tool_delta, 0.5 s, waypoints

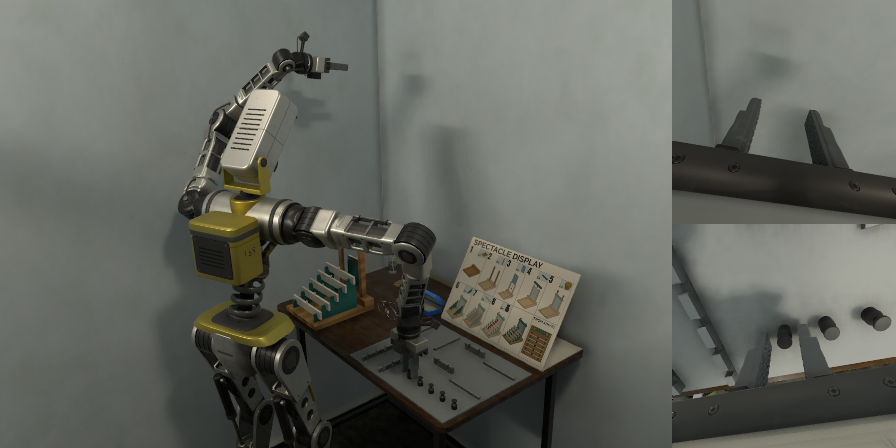R 157 988 1484, 0 100 1, 56 0 -83, 30. L 1 170 2029, 82 17 55, 55 0 -83, 48. Base. Camera 1018, -2 33 94, 100 6 0

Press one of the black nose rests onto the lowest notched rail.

R500500506500500500500 L500500499500500500500 B500500500
